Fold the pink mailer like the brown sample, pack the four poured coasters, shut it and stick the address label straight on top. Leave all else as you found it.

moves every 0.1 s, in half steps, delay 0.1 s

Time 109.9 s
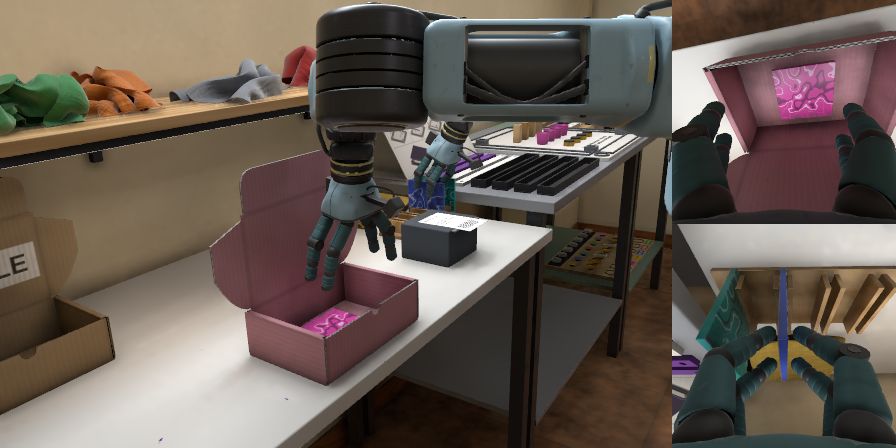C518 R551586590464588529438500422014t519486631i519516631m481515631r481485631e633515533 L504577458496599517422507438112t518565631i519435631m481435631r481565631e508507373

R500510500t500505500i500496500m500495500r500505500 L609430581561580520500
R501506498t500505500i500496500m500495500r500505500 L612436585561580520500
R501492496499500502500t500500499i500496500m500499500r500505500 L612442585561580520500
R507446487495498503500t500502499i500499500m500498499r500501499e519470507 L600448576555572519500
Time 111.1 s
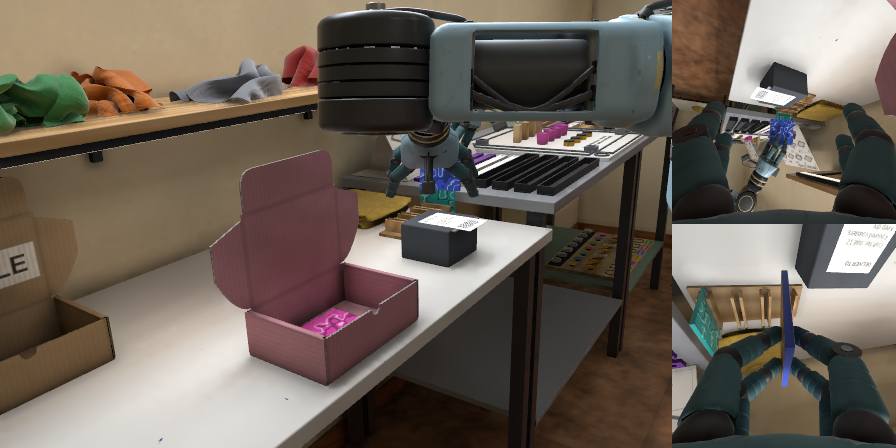C518 R556563566451587503451475417001t519493631i519510631m481509631r481492631e654507535 L536557483514571569402500519112t518565631i519435631m481435631r481565631e508508371

R502484310458472518500
R496488313458474518500
R482492317458474518500
R455500327458474518500
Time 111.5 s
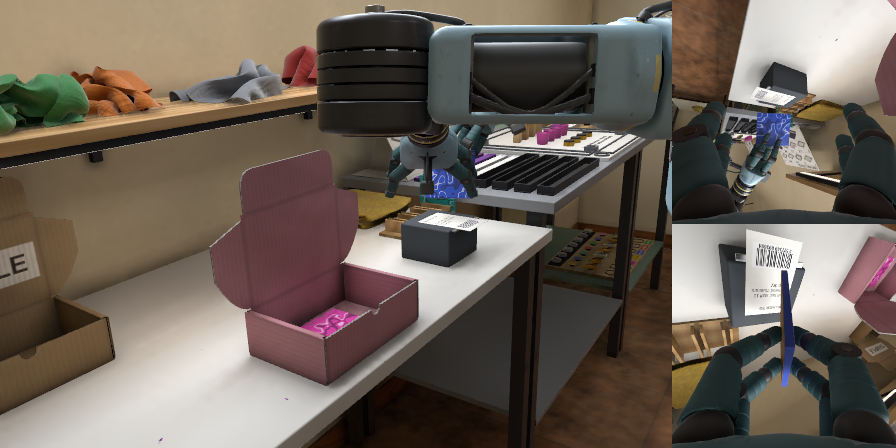C518 R555560537444580478466453418001t519493631i519510631m481509631r481492631e661508534 L536557483514571569402500519112t518565631i519435631m481435631r481565631e508508372

R431506337458474518500e436526508
R422510357462476517500e417524507
R430510382469482515500
R453508421479488511500
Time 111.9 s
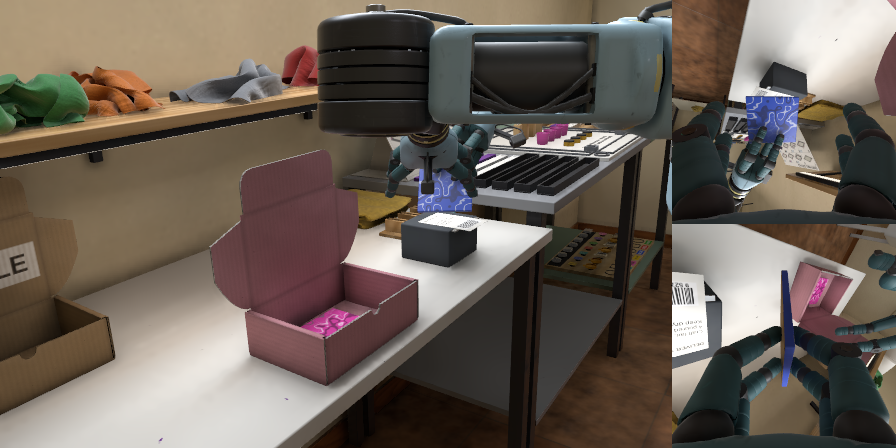C518 R546561511442567454482434427001t519493631i519510631m481509631r481492631e654512535 L536557483514571569402500519112t518565631i519435631m481435631r481565631e508508372

hold
R491500481
hold
hold
